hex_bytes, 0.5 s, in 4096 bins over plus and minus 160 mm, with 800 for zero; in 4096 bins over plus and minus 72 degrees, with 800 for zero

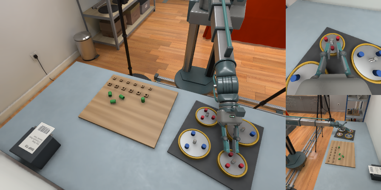R 273 576 237, -7 50 -86, -100 0 8, 17. Base. Camera 633, -5 75 66, 100 7 0

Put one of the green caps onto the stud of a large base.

778C2958583F7FD7DCB8C800800800
